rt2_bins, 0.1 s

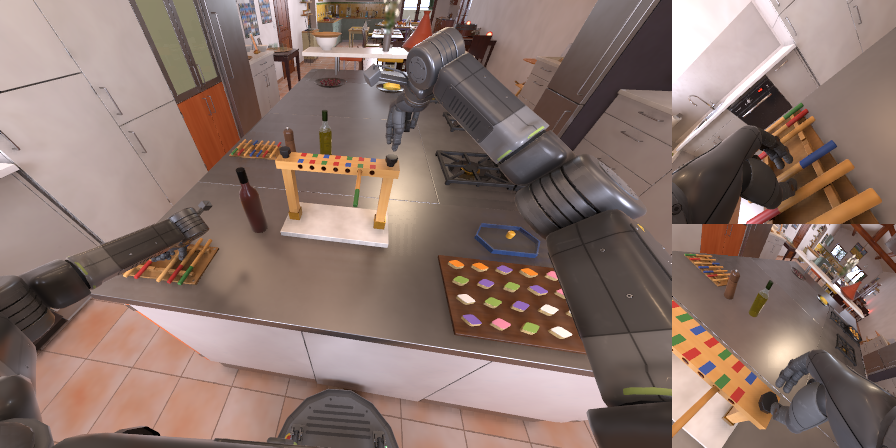R 656 -110 335, 0 0 -100, 100 5 0, 20, tips 15 29 124, 24 64 125, 7 65 126, -10 40 66, -21 39 60. L 468 536 34, 1 19 -98, -8 -98 -19, 20, tips 15 -29 124, 24 -64 126, 6 -64 125, -10 -40 66, -22 -39 59. Base. Head 4 45. Camera 75 7 604, 70 4 -71, 6 -100 0

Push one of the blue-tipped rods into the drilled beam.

0 128 128 128 128 128 128 202 128 128 128 128 128 128 128 128 128 128 128 128 128 128 128 128 128 128 128 128 128 201 128 128 128 128 128 128 128 128 128 128 128 128 128 128 128 128 128 128 128 128
